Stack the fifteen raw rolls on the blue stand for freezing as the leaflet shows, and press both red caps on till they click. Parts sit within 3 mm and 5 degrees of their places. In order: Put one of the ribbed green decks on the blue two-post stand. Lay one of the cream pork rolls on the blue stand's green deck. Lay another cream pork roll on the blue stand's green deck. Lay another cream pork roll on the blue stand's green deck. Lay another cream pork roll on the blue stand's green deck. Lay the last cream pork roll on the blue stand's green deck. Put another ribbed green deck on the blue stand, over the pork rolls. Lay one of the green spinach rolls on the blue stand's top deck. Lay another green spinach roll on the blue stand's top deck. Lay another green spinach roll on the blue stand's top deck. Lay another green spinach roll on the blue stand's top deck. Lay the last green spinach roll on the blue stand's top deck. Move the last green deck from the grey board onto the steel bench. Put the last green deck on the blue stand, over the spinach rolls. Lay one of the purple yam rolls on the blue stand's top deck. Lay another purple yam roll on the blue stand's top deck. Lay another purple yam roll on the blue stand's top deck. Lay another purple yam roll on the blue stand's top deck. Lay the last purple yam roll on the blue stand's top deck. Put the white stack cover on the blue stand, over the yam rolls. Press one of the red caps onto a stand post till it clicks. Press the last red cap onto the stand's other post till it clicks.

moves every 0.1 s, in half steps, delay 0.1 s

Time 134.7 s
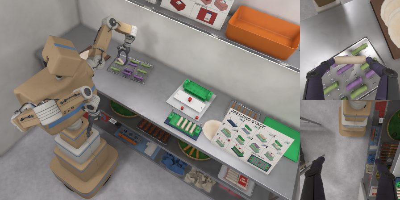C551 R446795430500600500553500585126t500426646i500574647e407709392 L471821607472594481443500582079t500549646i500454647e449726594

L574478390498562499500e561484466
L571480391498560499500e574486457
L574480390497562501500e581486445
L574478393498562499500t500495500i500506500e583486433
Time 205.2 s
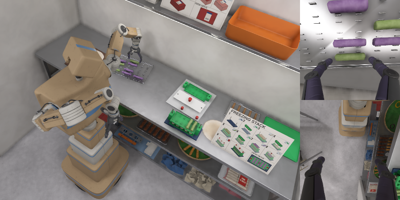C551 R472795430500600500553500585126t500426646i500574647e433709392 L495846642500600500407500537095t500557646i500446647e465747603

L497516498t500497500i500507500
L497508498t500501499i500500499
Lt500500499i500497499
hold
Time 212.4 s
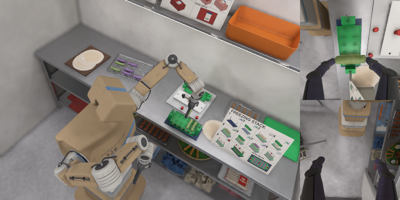C551 R516795365500600500553500585126t500426646i500574647e477708328 L596812477500600500552501585077t500548646i500455647e550719504

hold
hold
hold
hold
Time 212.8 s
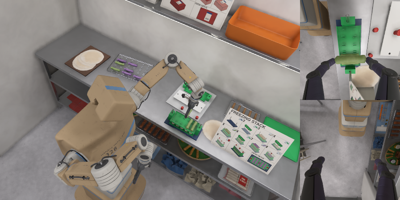C551 R516795366500600500552500585126t500426646i500574647e477709327 L596812478500600499552501585077t500548646i500455647e551719503

hold
hold
L496518500
L494540499
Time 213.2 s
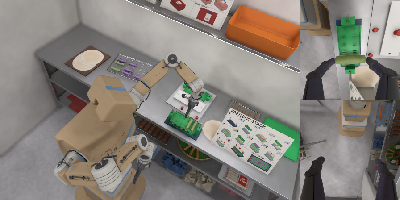C551 R516795366500600500552500585126t500426646i500574647e477709327 L596812478500600499552501585077t500548646i500455647e551719503

L494562499
L492570498501500498500
L492560498
L494540499
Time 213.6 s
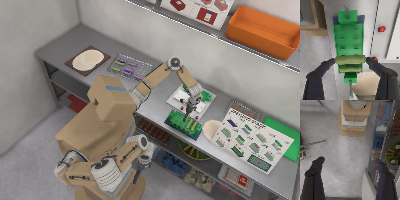C551 R516795366500600500552500585126t500426646i500574647e477709327 L595826477499600500552500585077t500548646i500455647e555725504

L496520500
L496508500
L497504498
hold
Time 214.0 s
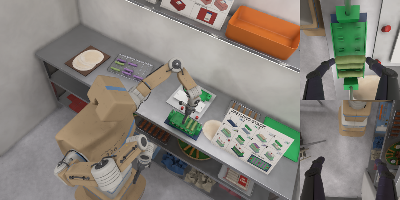C551 R516795366500600500552500585126t500426646i500574647e477709327 L595831477500600500552500585077t500548646i500455647e557729504

L497498501
hold
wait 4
L498496496
hold
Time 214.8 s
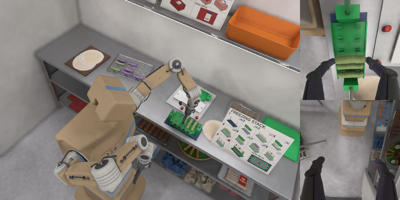C551 R516795366500600500552500585126t500426646i500574647e477709327 L595831477500600500552500585077t500548646i500455647e557729504

hold
hold
L496512500
L496526500
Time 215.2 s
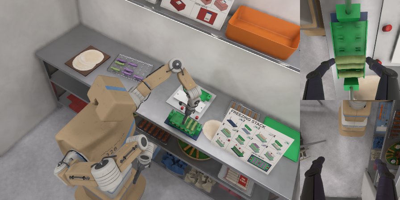C551 R516795366500600500552500585126t500426646i500574647e477709327 L595831477500600500552500585077t500548646i500455647e557729504

L497528498
L498520499
L496510500
L496500500
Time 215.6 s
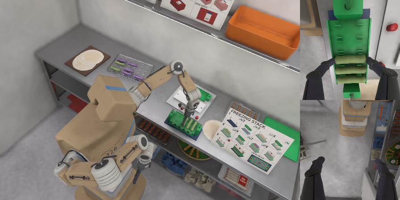C551 R516795366500600500552500585126t500426646i500574647e477709327 L595837477500600500552500585077t500548646i500455647e559732503

hold
hold
Lt500499500i500502500
L497496501500502500500i500501500
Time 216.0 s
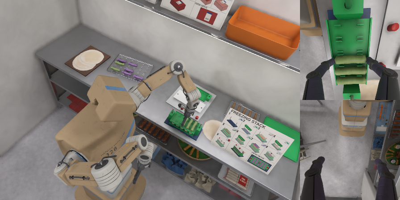C551 R516795366500600500552500585126t500426646i500574647e477709327 L595837477500600500552500585077t500549646i500455647e559732503

L496494500t500501500i500499500
Lt500503500i500497500
L498494499t500505500i500495500
L498490499t500513500i500486500
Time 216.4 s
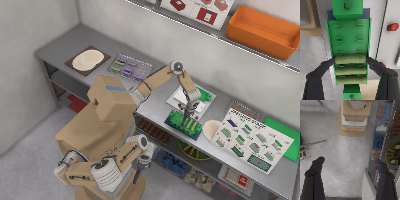C551 R516795366500600500552500585126t500426646i500574647e477709327 L595837477500600500553500585080t500550646i500454647e559732503

L497476498t500509500
L496458500
L496434500
L498416499
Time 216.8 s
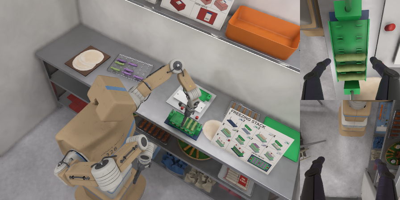C551 R516795366500600500552500585126t500426646i500574647e477709327 L595833477500600500553500585103t500560646i500441647e558730504

L498414499
L496426500
L496444500
L498460499
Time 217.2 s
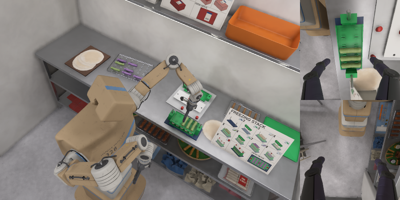C551 R516795366500600500552500585126t500426646i500574647e477709327 L595816477500600500553500585104t500560646i500440647e552722504

L498478499
hold
hold
hold
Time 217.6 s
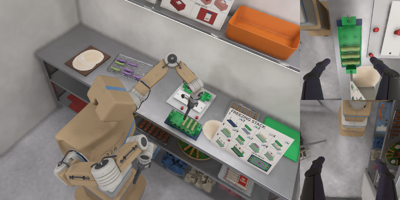C551 R516795366500600500552500585126t500426646i500574647e477709327 L595812477500600500553500585104t500560646i500440647e550719504

B498500500
B493500500
B485501500
B476501501
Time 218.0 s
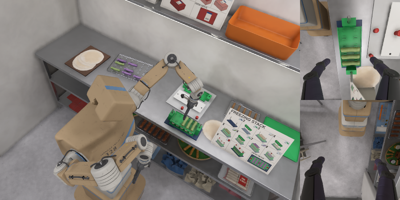C551 R515796366499600500553500585126t500426646i500574647e476709328 L593812478500600500553500585104t500560646i500440647e549719504

B468502501
B461502501
B453503501
B448503501
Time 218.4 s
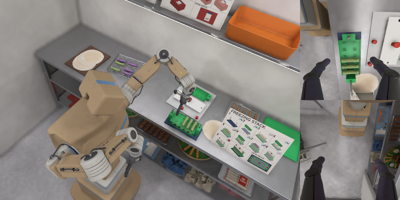C551 R502795375500600500552500585126t500426646i500574647e466708336 L581812487500600500553500585104t500560646i500440647e538719512

B441503501
B436503501
B434503502
B431504502
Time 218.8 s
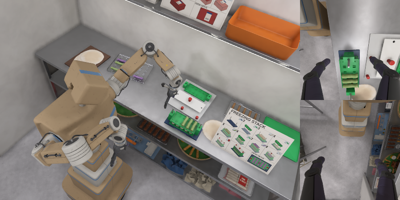C551 R481795390500600500552500585126t500426646i500574647e446708349 L559811501500600500553500585104t500560646i500440647e518719526

B428504502
B428504502
B428504501
B428504501
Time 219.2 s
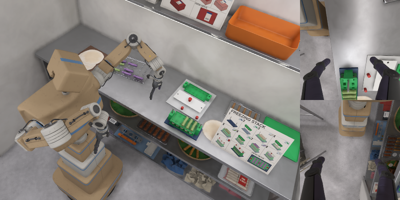C551 R457795407500600500551500586126t500426646i500574647e422709366 L534812519500600500552500585104t500560646i500440647e493719543

B432503502
B435503502
B438503501
B442503501
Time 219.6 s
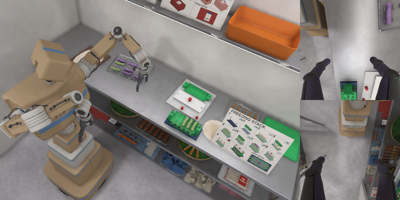C551 R433795423500600500551500586126t500426646i500574647e398709383 L510812536500600500552500586104t500560646i500440647e468719560

B447503501
B454503501
B463502501
B470501501
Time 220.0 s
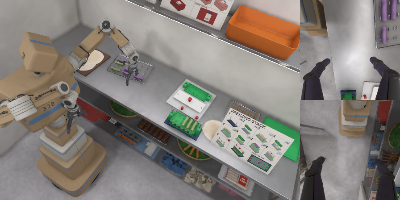C551 R415795436500600500551500586126t500426646i500574647e379709395 L492811548500600500551500586104t500560646i500440647e449719573

B477501501
B486501500
B494500500
hold
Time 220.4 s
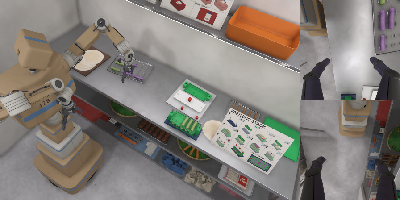C551 R408795440500600500551500586126t500426646i500574647e371709401 L485811553500600500551500586104t500560646i500440647e441719578

hold
hold
hold
L488498516500490500500
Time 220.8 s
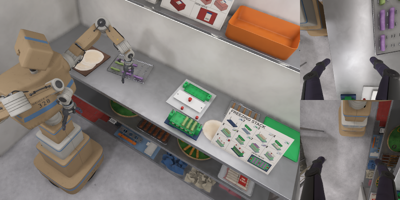C551 R408795440500600500551500586126t500426646i500574647e371709401 L485812553500600500551500586104t500560646i500440647e440719579

L479502534500476500500
L468504556500460500500
L459508574500448500500
L456510583501442498500
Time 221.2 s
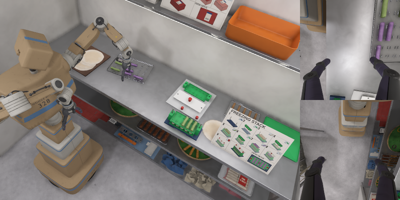C551 R408795440500600500551500586126t500426646i500574647e371709401 L480813562500600499532501595104t500560646i500440647e436722585

L451512587502438501500e446512549
L449510586502436501500e444496534
L451508587502436501500e443498531
L450510589502436501500e445502528
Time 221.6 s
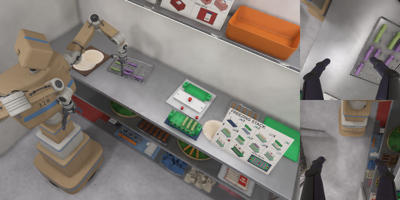C551 R408795440500600500551500586126t500426646i500574647e371709401 L471816580500600499486501599104t500560646i500440647e424725597

L452512590502438501500
L452518590502436501500
L452526586502436501500
L456538579502436501500
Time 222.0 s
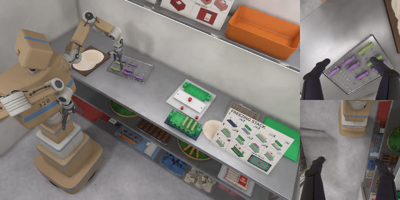C551 R408795440500600500551500586126t500426646i500574647e371709401 L461820599500600499443501582104t500560646i500440647e412726602

L463552569503438499500
L473562547503444499500
L482564529502452501500
L489548514500466500500
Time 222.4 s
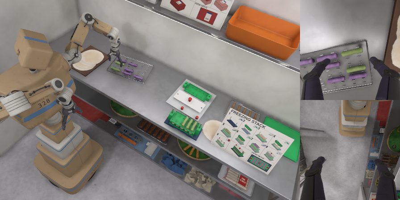C551 R408795440500600500551500586126t500426646i500574647e371709401 L455832612500600499413500550104t500560646i500440647e408731606

L491532506501478498500
L494516501501488498500
L497508498
L498504499
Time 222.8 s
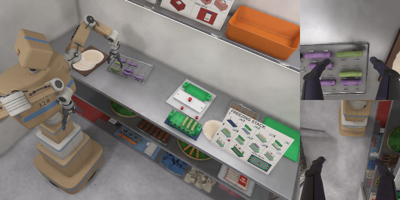C551 R408795440500600500551500586126t500426646i500574647e371709401 L454839614500600499407500537104t500560646i500440647e409736608

hold
hold
hold
L498512499t500496500i500504500
L498526499502500501500
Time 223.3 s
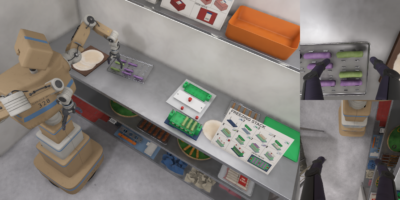C551 R408795440500600500551500586126t500426646i500574647e371709401 L454840614500600499407500537104t500560646i500440647e409736608

L498532499t500496500i500504500
L498530499t500497501i500504501
L497526498t500499500i500501500
L496518500501500498500t500499500i500505500
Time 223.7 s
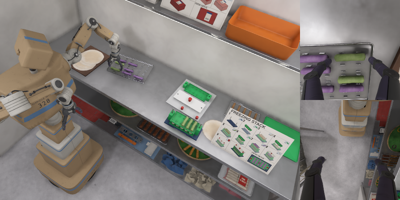C551 R408795440500600500551500586126t500426646i500574647e371709401 L454847614499600500407499537095t500556646i500444647e413740608

Lt500502499i500499499
L498500499t500498500i500505500
Lt500501500i500498500
hold
